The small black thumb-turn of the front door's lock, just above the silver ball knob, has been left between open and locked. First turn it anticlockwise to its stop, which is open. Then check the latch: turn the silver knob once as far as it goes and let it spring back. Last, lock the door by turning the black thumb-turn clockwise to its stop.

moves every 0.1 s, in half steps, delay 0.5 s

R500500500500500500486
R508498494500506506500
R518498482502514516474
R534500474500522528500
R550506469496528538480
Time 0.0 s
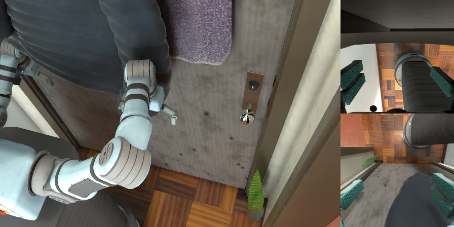C564 R468777383500600500404500527120e465706324 L344861461500600500596500473120e328820405

R558512469492532542500
R556514475490534542479
R552516481490536542500
R548518487492536540480
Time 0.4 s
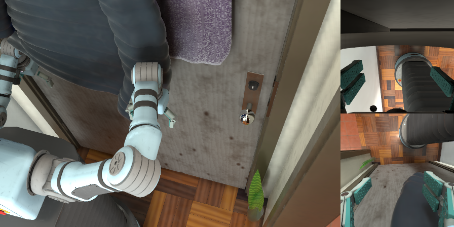C564 R470777381492600502406492534092e469711321 L344861461500600500596500473120e328820405

R542522496494536540500
R538524504496538538500
R534524514500540536500
R530524524504542534500
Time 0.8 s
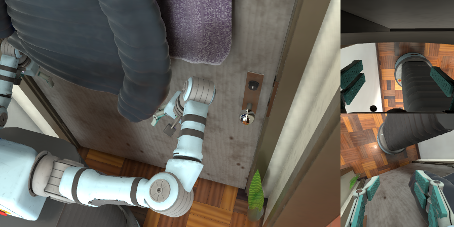C564 R482778375460592505424464555064e484734316 L345861461500600500596500473120e328820405

R528526530504544534500
R526526534504544536500
R524524538506544536500
R526524538508542534500e502538500
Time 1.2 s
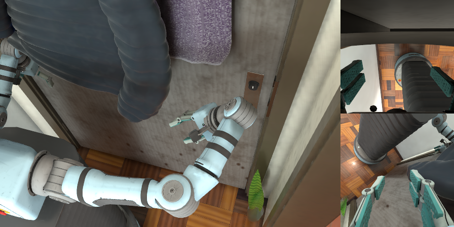C564 R491783375437576518456446572050e488747318 L344861461500600500596500473120e328820405

R530524538508544534500e502552498
R532524538508544536500e500544494
R532522536508544536500e500526496
R536522532508544536500e500516496
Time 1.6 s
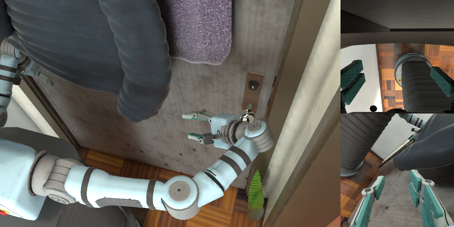C564 R497788381428555542497437577049e490755320 L344861461500600500596500473120e328820405

R542520528508544538500e496518490
R544524521508544538500e496528488
R548520519508544538500e494528482
R550518515508544538500
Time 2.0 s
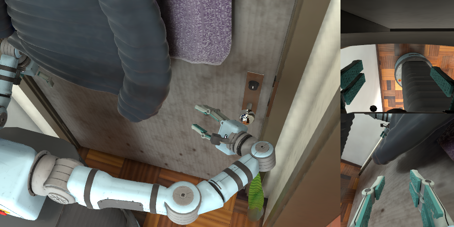C564 R502793388433533566536437568050e490765319 L344861461500600500596500473120e328820406

R550520511510544538500
R552520509510544538500
R554520509508544540500
R554520507508542540500
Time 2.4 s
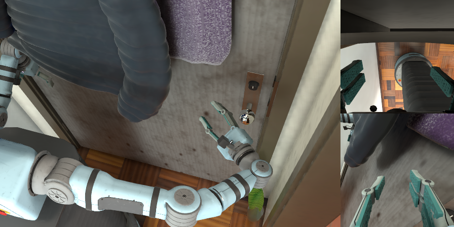C564 R511798393451512586571449548050e490769317 L344861461500600500596500473120e328821405

R554520505508542540500
R556518503508542540500
R550520501506538536500
R538516502504530530500
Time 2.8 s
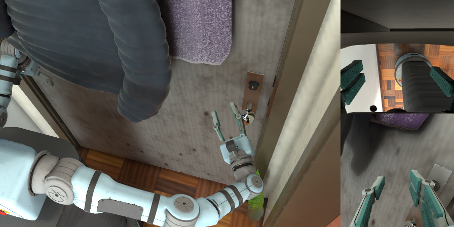C564 R521801396478495597593470520050e488775313 L344861461500600500596500473120e328820406

R524510502502518520500
R512504500500508508500
R504502500
hold
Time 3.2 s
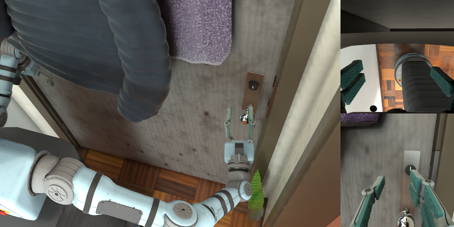C564 R532805397510486599599498490050e486779311 L344861461500600500596500473120e328820405

hold
R500498510500502508500
R502494524500502520500
R502492540498500530500
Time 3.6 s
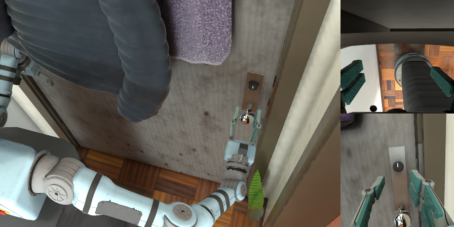C564 R536807397522487597597509480050e486780310 L344861461500600500596500473120e329820405

R505490554496500540500
R507490558496502542500
R511490550498502538500
R512488540498502528500
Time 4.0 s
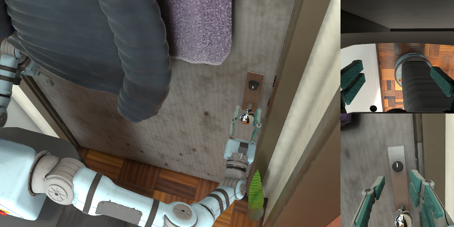C564 R536807398523487596597514479050e486780310 L344861461500600500596500473120e329820405

R514488532498502520500
R512490522498502514500
R508494512500502508470
R504498504
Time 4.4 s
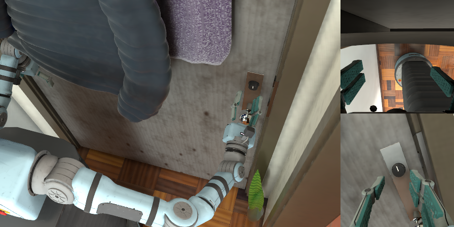C564 R537805409526496597589540478050e486781313 L344861461500600500596500473120e329820405

R502498502500500502500
hold
hold
R498496502500500496500
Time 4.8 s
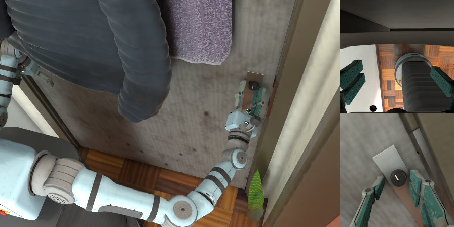C564 R540802416527500596583551477049e486786316 L344861461500600500596500473120e329820405

R498496502496500484500
R498496502492500468500
R498496502487500452500
R498496502485500438500
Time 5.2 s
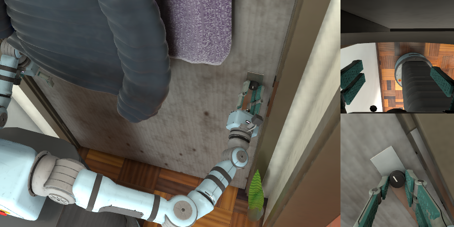C564 R541803416527500596582553476032e486787317 L344861461500600500596500473120e329820405

R498496502483500432500
R498496502483500434500
R496496502485500444500
R496496502487500454500
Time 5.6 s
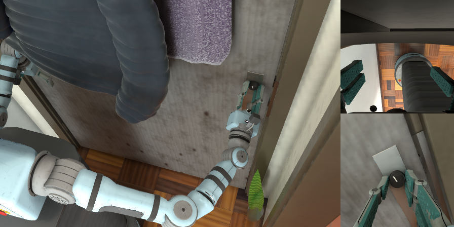C564 R541803416527501596589538474032e486787317 L344861461500600500596500473120e328820406

R494496504492500466500
R494496504494500474500
hold
hold
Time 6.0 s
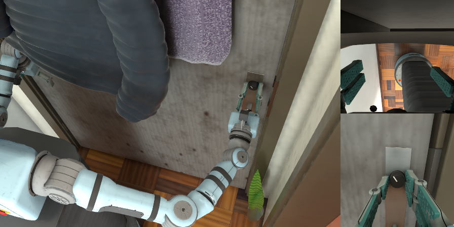C564 R541803416527500596596490473032e486787317 L344861461500600500596500473120e328820406

R496496504498498494500
hold
hold
R498500502500500500500
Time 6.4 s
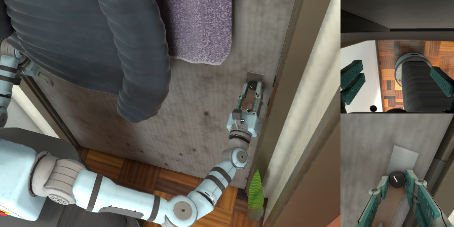C564 R541802415528500596591469473032e486787317 L344860461500600500596500473120e329820405

hold
hold
hold
hold
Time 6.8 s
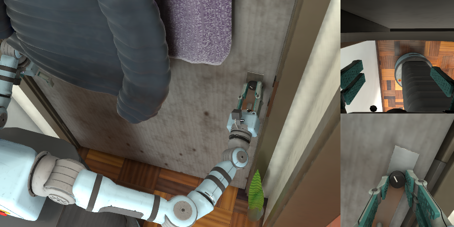C564 R541802415528500596591468473032e486787317 L344861461500600500596500473120e328820405

hold
hold
hold
R500500502500500500515
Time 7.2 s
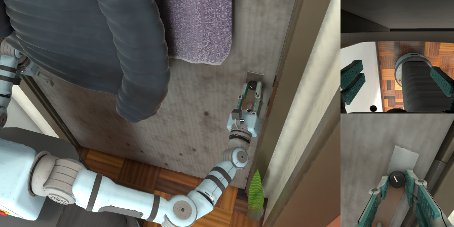C564 R541802415528500596591468473032e486787317 L344861461500600500596500473120e328820405

R500500502500500500514
hold
hold
R500500498500500500519
R496508494
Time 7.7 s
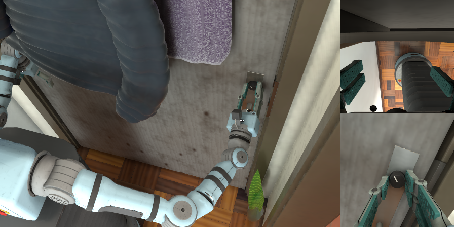C564 R541802415528500596591468473032e486787317 L344861461500600500596500473120e328820405

R492520488500498500532
R490546484500498504500
R490572482502500508529
R490592482502500510500
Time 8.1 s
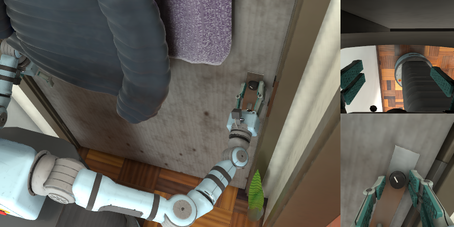C564 R541803416528500596591468473046e486787318 L344861461500600500596500473120e328820405

R492596484502500510517
R496596488502500510500
R500590490502500510500
R500566492500500510500
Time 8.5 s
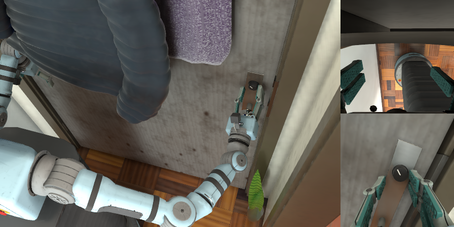C564 R540807414527500596591469474047e485790317 L344861461500600500596500473120e329820405

R498538496498500506468
R502514498498502502500
R502506498
hold
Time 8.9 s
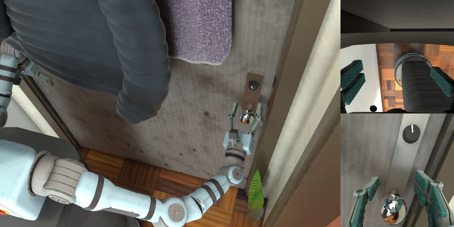C564 R538827410527499596593476473069e478804322 L344861461500600500596500473120e329820405

hold
hold
R496506502502500516500
R498506502508500536500
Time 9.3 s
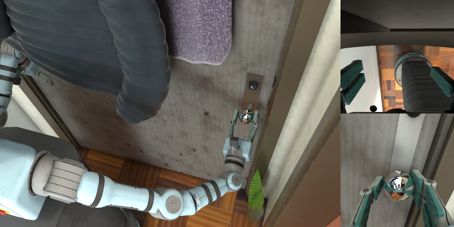C564 R539836409528500596594480473049e476808330 L344861461500600500596500473120e329820405

R496506504513500552500
R496506504517500564500
R496506504517498572500
R496506502517498572500
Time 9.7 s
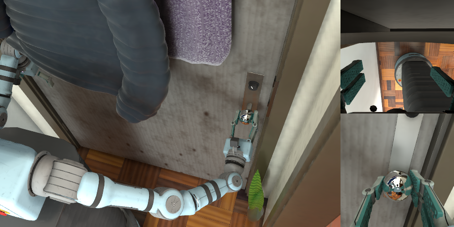C564 R539836409528499596594480473048e475808330 L344861461500600500596500473120e329820405

R496504502515498560500
R494504504511498546500
R494504504508498536500
R494504502506500528500
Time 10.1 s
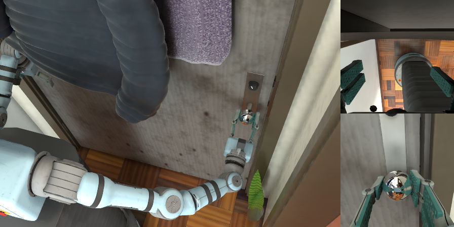C564 R539836409528499596595515473048e475808330 L344860461500600500596500473120e328820405

R494504502504500518500
hold
hold
hold
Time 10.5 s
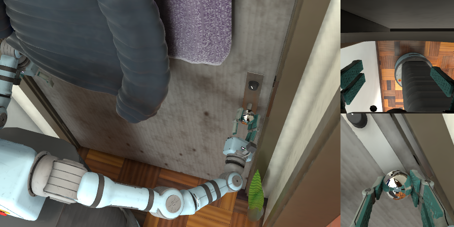C564 R539837409528500596579557477048e476808330 L344861461500600500596500473120e328820405

R498500502500500500500
hold
hold
hold
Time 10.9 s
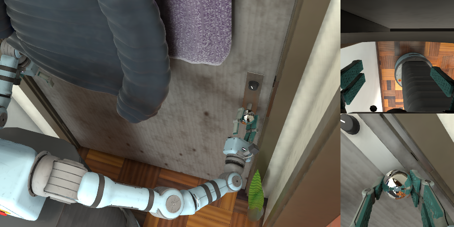C564 R539837409528499596572566480049e475809331 L344861461500600500596500473120e328820405

R500500500500500500500
hold
hold
L500500500
R500500500500500500500
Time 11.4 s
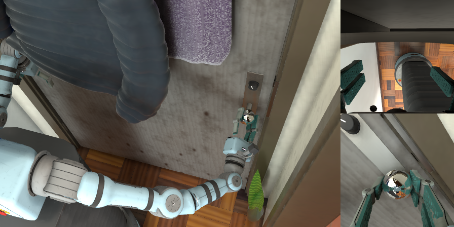C564 R539837409528499596573565479049e475809331 L344861461500600500596500473120e328820405

hold
hold
hold
R500500500500500502517
hold
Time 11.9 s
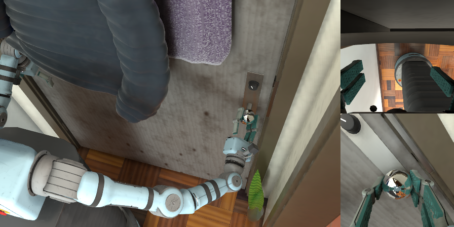C564 R539837409528499596573565479049e475809331 L344861461500600500596500473120e329820405

hold
hold
R500498500500500500513
R502494500498498498500
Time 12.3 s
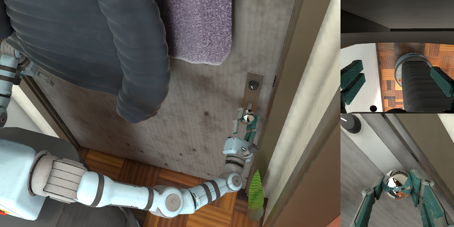C564 R539837409528499596574564479049e475809331 L344861461500600500596500473120e328820405

R504488502494498492500
R508474502492500476500
R514460500488500460500
R512450500487500454500
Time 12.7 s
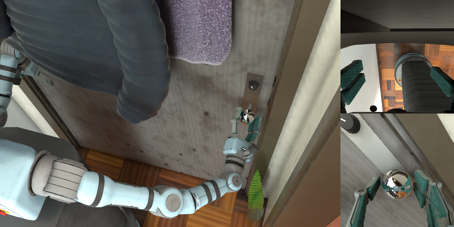C564 R539837409528499596573565479066e475809331 L344861461500600500596500473120e328820405

R506444504487500452500
R500440506487500452500
R496438508487500452488
R494436510487498452500
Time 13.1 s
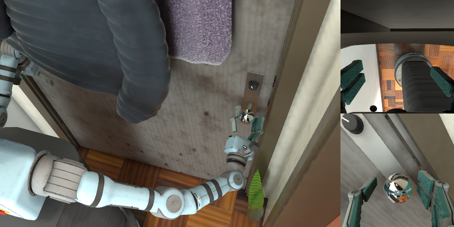C564 R540834409528500596579557477079e476807329 L344861461500600500596500473120e328820405

R492434514487498452478
R492436518489498454500
R494440522489498456495
R496454518492500466500
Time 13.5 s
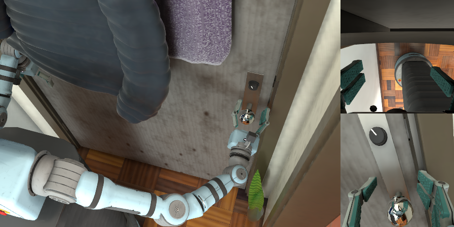C564 R542823410528501596593524473079e480801322 L344861461500600500596500473120e328820405

R498474510496500480466
R498488504
R500494502500500498500
hold
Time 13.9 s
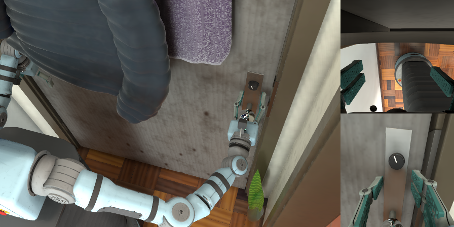C564 R541809413528500596595488473056e484791317 L344861461500600500596500473120e328820405

hold
hold
R496498502504498514500
R496498502508498532500
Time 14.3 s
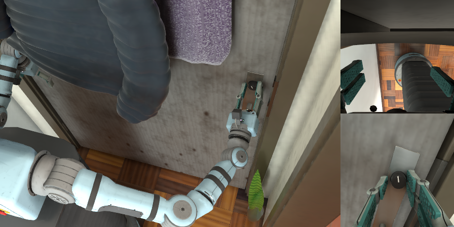C564 R541802416528500596592471473032e486787317 L344861461500600500596500473120e328820405

R496498502515500550500
R496498502519500562500
R496498502519500566500
R496498502519498568500
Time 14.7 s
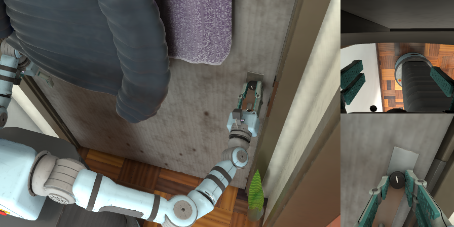C564 R541802416528500596592472473032e486787317 L344861461500600500596500473120e328820405

R496498502519498568500
R498498502519500566500
R498500502521500568500
R498500502519500568500
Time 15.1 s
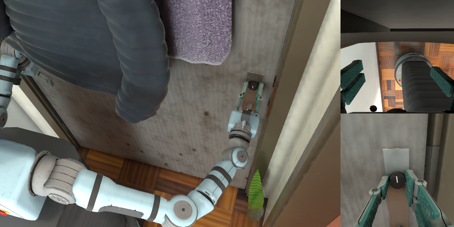C564 R541802416528500596595511472032e486787317 L344861461500600500596500473120e328820405

R498500502519498568500
R498500502519498566500
R498500502517500558500
R498502502513500546500
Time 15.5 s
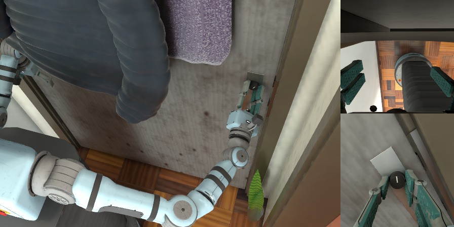C564 R541802416528500596578559477032e486787317 L344861461500600500596500473120e328820405

R496502504508500538500
R496502504506500528500
R496502504504498516500
R496502504502498508500
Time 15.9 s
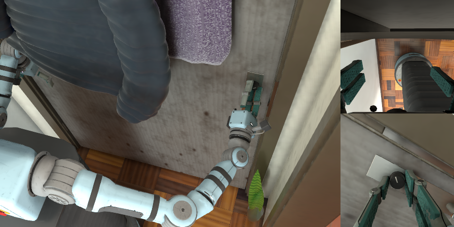C564 R541802415527500596542590489032e486787318 L344860461500600500596500473120e328820405

hold
hold
R500500504500500500500
hold
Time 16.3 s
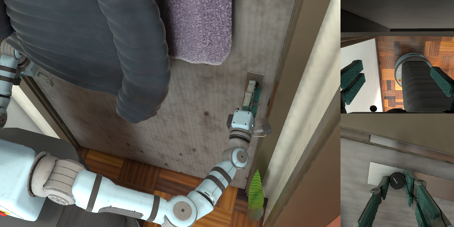C564 R541802415528500596520598494031e486787317 L344860461500600500596500473120e328820405

hold
R498500504
R498500504500500500516
hold
hold
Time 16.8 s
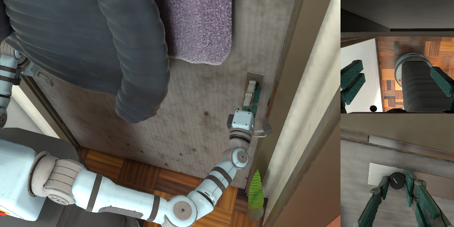C564 R541802415528500596519598495031e486787318 L344860461500600500596500473120e328820405

hold
R500500498500500500507
R498500494
R494500492502498502503
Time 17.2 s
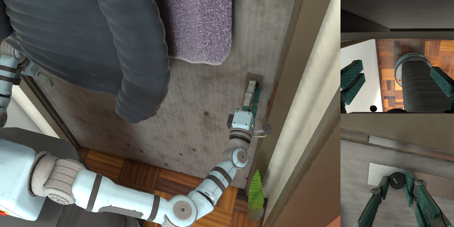C564 R541802415528500596519598495033e486787317 L344861461500600500596500473120e328820405

R492502484
R492504476504498500500
R490506464506498498500
R489508454510496498522
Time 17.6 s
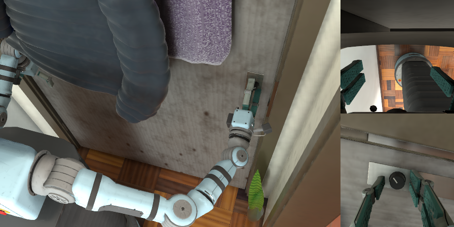C564 R541802416528500596519598495053e486787318 L344861461500600500596500473120e328820405

R487514436512496496500
R485518422514494496540
R485516422514494496540
R485510436512496496533
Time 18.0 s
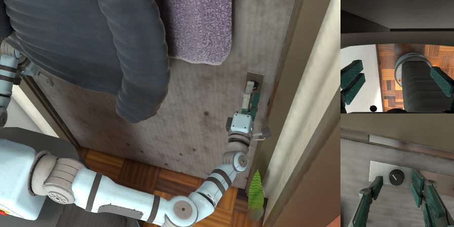C564 R540803413527498596519598496056e486783315 L344861461500600500596500473120e328820405

R490504460508498496500
R494500486
hold
hold
